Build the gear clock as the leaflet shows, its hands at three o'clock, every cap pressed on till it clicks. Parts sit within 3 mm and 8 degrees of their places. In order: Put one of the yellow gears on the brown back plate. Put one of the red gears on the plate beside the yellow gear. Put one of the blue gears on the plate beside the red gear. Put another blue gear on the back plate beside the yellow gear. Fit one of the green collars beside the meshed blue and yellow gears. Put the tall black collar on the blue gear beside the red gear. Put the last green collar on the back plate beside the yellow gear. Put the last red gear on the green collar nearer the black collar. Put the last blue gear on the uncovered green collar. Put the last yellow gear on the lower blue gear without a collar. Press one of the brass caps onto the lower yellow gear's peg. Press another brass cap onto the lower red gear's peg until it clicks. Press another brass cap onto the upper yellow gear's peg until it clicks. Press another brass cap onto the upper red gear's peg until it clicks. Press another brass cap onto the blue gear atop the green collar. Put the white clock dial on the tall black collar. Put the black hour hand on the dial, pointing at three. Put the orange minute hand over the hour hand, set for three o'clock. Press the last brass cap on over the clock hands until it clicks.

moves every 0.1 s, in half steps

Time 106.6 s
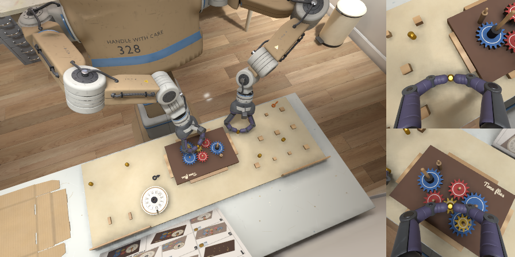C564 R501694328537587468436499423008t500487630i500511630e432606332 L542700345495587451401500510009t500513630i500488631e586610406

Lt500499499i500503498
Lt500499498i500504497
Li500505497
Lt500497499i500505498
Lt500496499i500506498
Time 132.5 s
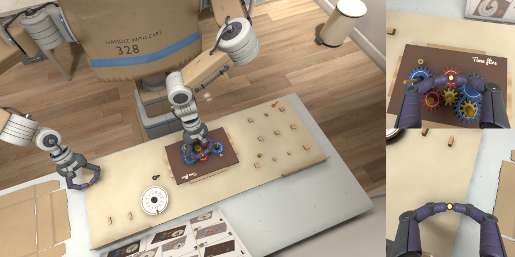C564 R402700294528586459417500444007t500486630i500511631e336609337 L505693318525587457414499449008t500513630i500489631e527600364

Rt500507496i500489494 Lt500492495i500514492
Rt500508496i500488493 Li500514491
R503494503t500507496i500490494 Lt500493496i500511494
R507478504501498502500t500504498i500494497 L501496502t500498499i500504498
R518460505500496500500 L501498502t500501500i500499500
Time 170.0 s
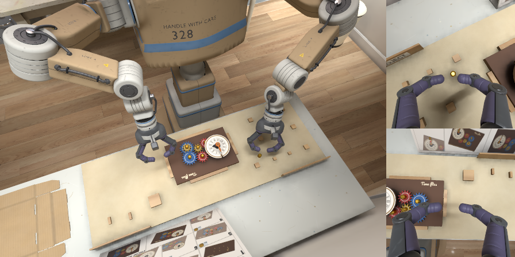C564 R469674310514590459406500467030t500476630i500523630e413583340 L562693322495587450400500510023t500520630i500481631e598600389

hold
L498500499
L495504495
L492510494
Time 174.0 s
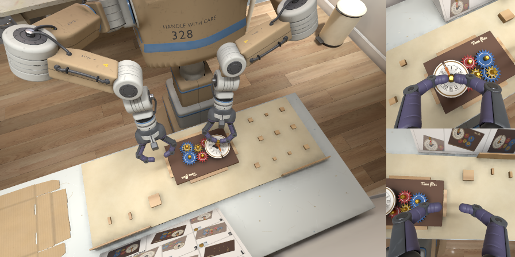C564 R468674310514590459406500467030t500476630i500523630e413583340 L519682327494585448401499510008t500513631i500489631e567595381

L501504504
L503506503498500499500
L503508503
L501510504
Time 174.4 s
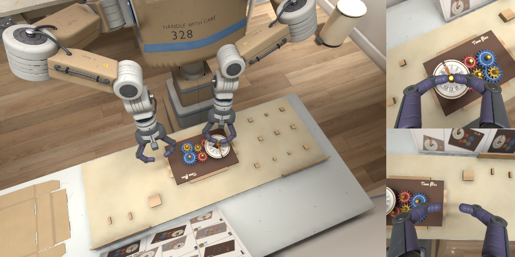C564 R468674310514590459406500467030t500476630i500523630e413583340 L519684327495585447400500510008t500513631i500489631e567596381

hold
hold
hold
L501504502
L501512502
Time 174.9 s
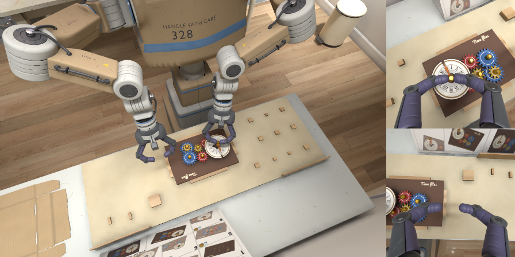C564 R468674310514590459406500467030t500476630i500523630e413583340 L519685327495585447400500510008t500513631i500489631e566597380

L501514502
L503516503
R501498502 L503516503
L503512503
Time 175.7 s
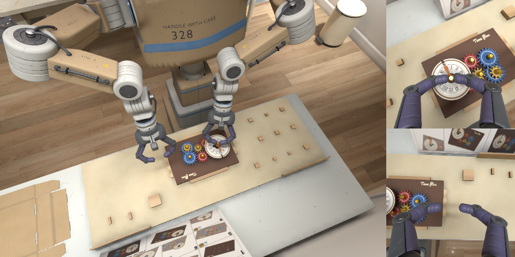C564 R468674309514590459406500467030t500476630i500523630e413583340 L519686327495585447401500510008t500513630i500489631e567598380

L501492504
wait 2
Lt500493496i500510494
L501498502t500498499i500503499
Lt500501500i500499500
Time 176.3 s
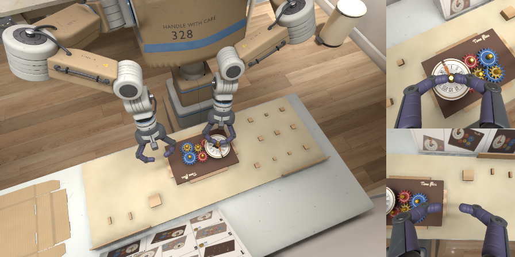C564 R468674310514590459406500467030t500476630i500523630e413583340 L519686327495585447400500510008t500513631i500489632e567598380

L501492504t500504500i500496500
L501476504502500501500t500506500i500493500
L501460504504500501500i500493500
L499442511510500499500i500496499
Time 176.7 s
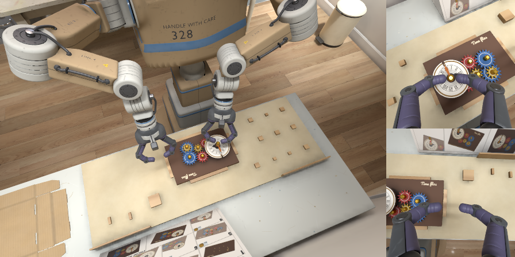C564 R468674310514590459406500467030t500476630i500523630e413583340 L519681327494585448400499510018t500518631i500483632e567595381

L495430518516500498500t500503499i500496499
L490430532518500497500t500512499i500487499
L486438541518500497500t500512500
L485458543514500498500
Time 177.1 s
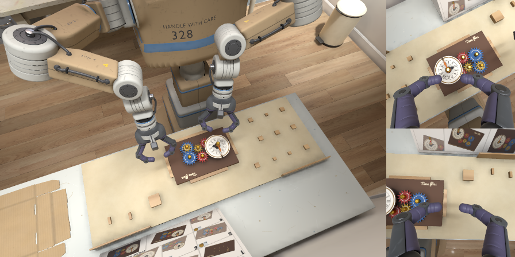C564 R468674310514590459406500467030t500476630i500523630e413583340 L517668333495591458401500510038t500528630i500474631e566585383

L488472539512500499500
L494486522t500501500
hold
hold
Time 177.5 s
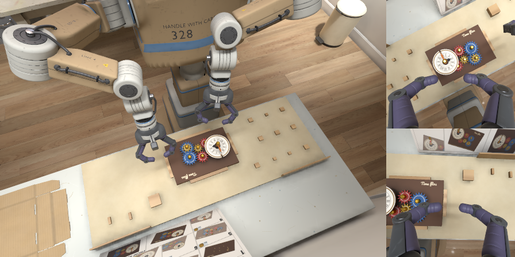C564 R468674310514590459406500467030t500476630i500523630e413583340 L515665338496593463401500510046t500531630i500469630e564582384

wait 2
L501498504
L502498506
hold
L501498504
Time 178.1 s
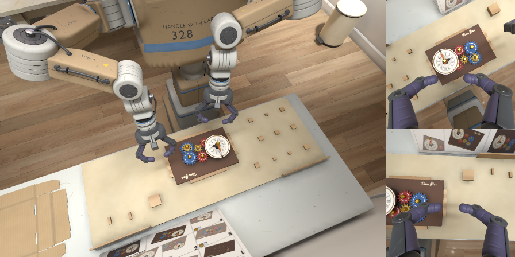C564 R468674310514590459406500467030t500476630i500523630e413583340 L515665338496593463401500510046t500531630i500469630e564582384

hold
hold
hold
hold
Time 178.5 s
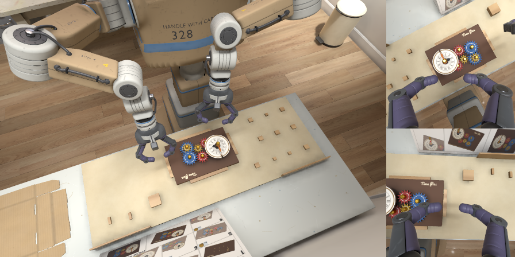C564 R468674310514590459406500467030t500476630i500523630e413583340 L515665338496593463401500510046t500531630i500469630e564582384

hold
hold
hold
hold
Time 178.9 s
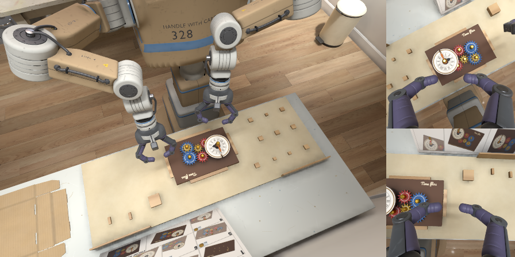C564 R468674310514590459406500467030t500476630i500523630e413583340 L515665338496593463401500510046t500531630i500469630e564582384

done
